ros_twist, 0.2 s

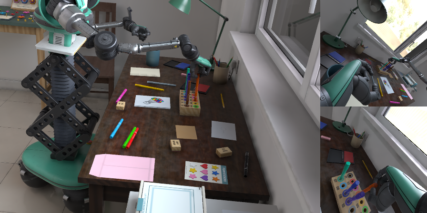R 679 -230 156, 3 7 -100, 82 56 7, 2, tips 18 34 106, 19 57 107, 7 45 63, -10 42 56, -22 42 51. L 353 259 196, -1 -99 -17, -100 1 0, 14, tips 17 -26 107, 18 -67 108, 6 -44 74, -10 -40 66, -22 -39 59. Base. Camera 538 -1815 780, -1 90 -44, 100 5 8

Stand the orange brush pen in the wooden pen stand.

right_twist: {linear: {x: 0.001, y: 0.000, z: -0.023}, angular: {x: 0.00, y: 0.00, z: 0.00}}
right_gripper: {position: 0.000}
right_thumb: {thumb_x: 0.000, thumb_y: 0.000, thumb_z: 0.000}
right_index: {index_x: 0.000, index_y: 0.000, index_z: 0.000}
right_middle: {middle_x: 0.000, middle_y: 0.000, middle_z: 0.000}
right_ring: {ring_x: 0.000, ring_y: 0.000, ring_z: 0.000}
right_little: {little_x: 0.000, little_y: 0.000, little_z: 0.000}
left_twist: {linear: {x: 0.000, y: 0.000, z: 0.000}, angular: {x: 0.00, y: 0.00, z: 0.00}}
left_gripper: {position: 0.014}
left_thumb: {thumb_x: 0.000, thumb_y: 0.000, thumb_z: 0.000}
left_index: {index_x: 0.000, index_y: 0.000, index_z: 0.000}
left_middle: {middle_x: 0.000, middle_y: 0.000, middle_z: 0.000}
left_ring: {ring_x: 0.000, ring_y: 0.000, ring_z: 0.000}
left_little: {little_x: 0.000, little_y: 0.000, little_z: 0.000}
cmd_vel: {linear: {x: 0.000, y: 0.000}, angular: {z: 0.00}}
